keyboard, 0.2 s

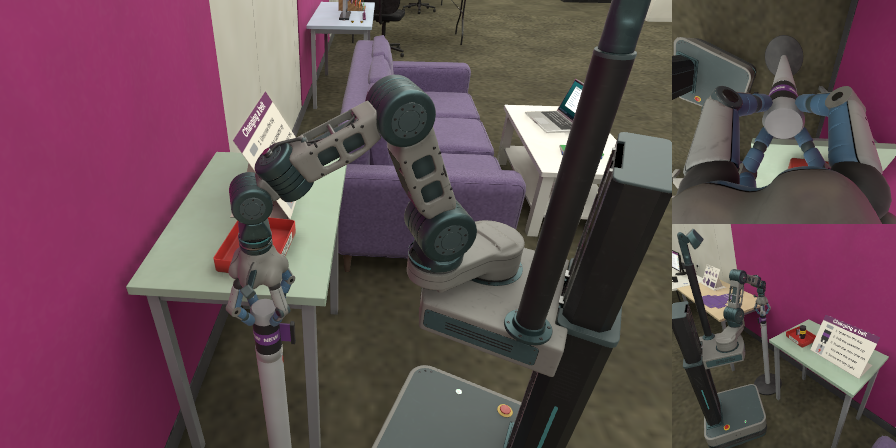R -146 684 699, 0 100 0, -68 0 73, 48, tips 0 -34 156, 33 0 156, 0 34 157, -34 0 157. Base. Camera 833, 0 56 83, 100 0 0

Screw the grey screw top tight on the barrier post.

> e25 x15
